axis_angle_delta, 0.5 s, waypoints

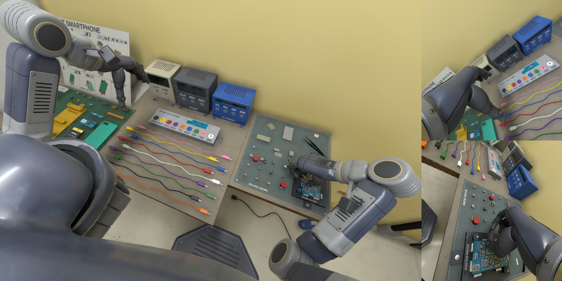R 408 -164 30, 2 3 -100, 42 91 4, 0, tips 18 35 106, 19 56 108, 7 44 65, -10 42 57, -21 41 52. L 390 393 236, 0 0 -100, -100 0 0, 96, tips 15 12 123, 21 -106 124, 4 -106 125, -13 -107 122, -28 -104 102. Base. Camera 99 28 571, 52 21 -83, 37 -93 0

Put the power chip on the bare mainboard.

right position: 0.1 -1.7 -0.1; rotation: 0.00 0.02 1.00 13.0; gripper: 0.0; thumb: 0.1 0.4 -0.2; index: 0.1 -0.4 -0.2; middle: 0.0 0.0 0.0; ring: 0.0 0.0 0.0; little: 0.1 0.0 0.0
left position: 0.0 0.0 0.0; rotation: 0.73 -0.55 0.41 0.1
base: 0.0 0.0 0.0
